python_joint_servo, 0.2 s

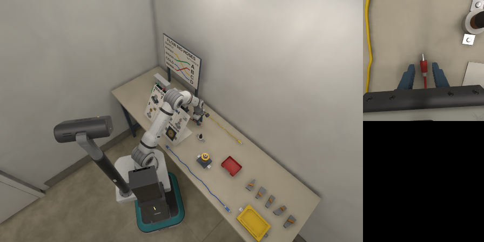R joints 55 42 99 -16 39 -82, 349 -481 883, -13 -11 -99, -64 77 0, 35. Torso joints 527. Base. Camera -489 -99 2195, 55 -15 -82, -25 -97 1
arm.servo_j([0.962, 0.735, 1.733, -0.272, 0.677, -1.439])
arm.gripper.move(0.035)
torso.move(0.527)
base.move(0.000, 0.000, 0.000)

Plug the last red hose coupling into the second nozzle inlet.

arm.servo_j([0.961, 0.754, 1.742, -0.284, 0.648, -1.433])
